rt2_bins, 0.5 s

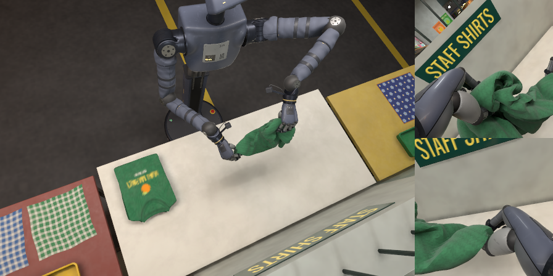R 564 46 300, 18 77 -62, 98 -16 8, 0, tips 16 36 125, 22 49 125, 6 50 127, -12 47 122, -28 49 109. L 534 214 484, 25 -7 -97, -93 25 -26, 13, tips 16 -24 125, 23 -53 126, 7 -51 127, -13 -49 123, -28 -49 110. Base. Camera 865 -364 1584, -31 19 -93, 27 96 11

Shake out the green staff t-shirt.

0 138 96 192 89 143 124 255 128 128 128 128 128 128 128 128 128 128 128 128 128 128 128 135 144 118 128 128 128 255 128 128 128 128 128 128 128 128 128 128 128 128 128 128 128 128 128 128
